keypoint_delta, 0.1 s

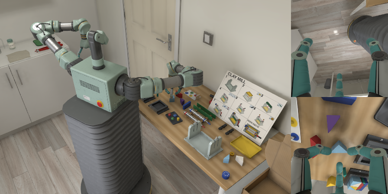R 148 1135 1511, 0 100 0, -94 0 -33, 43, tips 0 -30 133, 25 15 132, -25 15 132. L -435 883 1655, 0 100 0, 82 0 -57, 142, tips 0 82 147, 71 -41 147, -71 -41 147. Base. Camera 1187, -2 60 80, 100 4 0

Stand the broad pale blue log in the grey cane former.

R505507499504500502497500497t500500500i500500500m500500500 L500500500500500500500500500 B500500500
